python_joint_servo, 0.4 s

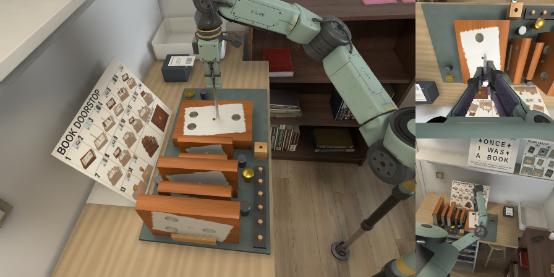R joints 44 113 -68 76 -71 116 -160, 747 -20 1099, 0 0 -100, -36 93 0, 6. Torso joints 607. Base. Camera 424 522 1570, 37 -53 -76, -88 -47 -10
arm.servo_j([0.768, 1.977, -1.190, 1.322, -1.235, 2.018, -2.797])
arm.gripper.move(0.006)
torso.move(0.607)
base.move(0.000, 0.000, 0.000)

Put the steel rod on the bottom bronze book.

arm.servo_j([0.740, 1.974, -1.213, 1.266, -1.268, 2.011, -2.883])
arm.gripper.move(0.000)
torso.move(0.608)
